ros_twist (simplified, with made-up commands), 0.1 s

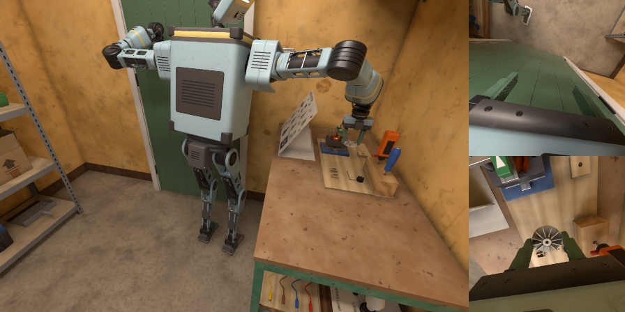R 125 -656 142, 0 0 -100, 19 -98 0, 56. L 191 515 368, 1 0 -100, -26 96 0, 110. Base. Camera -931 -560 602, 77 37 -52, 45 -90 1

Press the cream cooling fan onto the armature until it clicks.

right_twist: {linear: {x: 0.247, y: 0.041, z: 0.133}, angular: {x: 0.00, y: 0.00, z: 0.00}}
right_gripper: {position: 0.047}
left_twist: {linear: {x: 0.000, y: 0.000, z: 0.000}, angular: {x: 0.00, y: 0.00, z: 0.00}}
left_gripper: {position: 0.110}
cmd_vel: {linear: {x: 0.000, y: 0.000}, angular: {z: 0.00}}
